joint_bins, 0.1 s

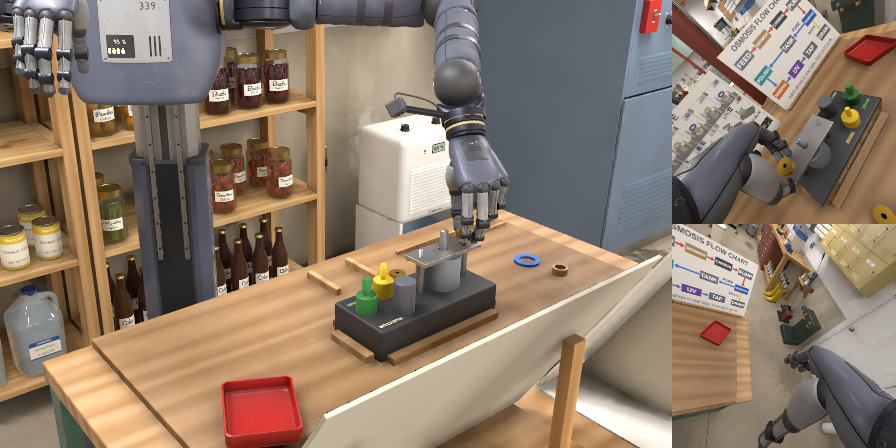R joints 113 21 -88 105 -103 91 -96, 507 -5 1224, 0 0 -100, 100 0 0, 96, tips 15 -12 123, 21 106 124, 4 106 125, -13 107 122, -28 104 102. L joints 102 95 -117 104 68 -42 29, 464 529 979, -1 0 -100, -98 -17 1, 27, tips 15 -26 124, 24 -68 126, 6 -68 125, -10 -40 66, -22 -39 60. Torso joints 763. Base. Camera 1510 294 1445, -92 4 -40, 4 100 0

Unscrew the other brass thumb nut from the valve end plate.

128 128 128 128 128 128 128 255 128 128 128 128 128 128 128 128 128 128 128 128 128 128 128 127 126 129 118 163 129 76 72 128 128 128 128 128 128 128 128 128 128 128 128 128 128 128 128 128 128 128
